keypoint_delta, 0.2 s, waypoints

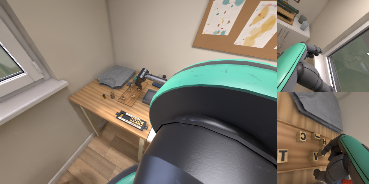R 20 528 631, 25 96 16, -52 -1 85, 26, tips 15 18 124, 15 75 126, 6 44 74, -10 40 66, -22 40 59. L -533 -18 -235, -89 24 38, 36 -14 92, 96, tips 15 12 123, 21 -106 124, 4 -106 125, -13 -107 122, -28 -104 102. Base. Head -52 42. Camera 607, 2 68 73, 100 -3 0

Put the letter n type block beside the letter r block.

R502511536516487544507486526t500500500i500500500m500500500r500500500l500500499 L500500500 B500500500
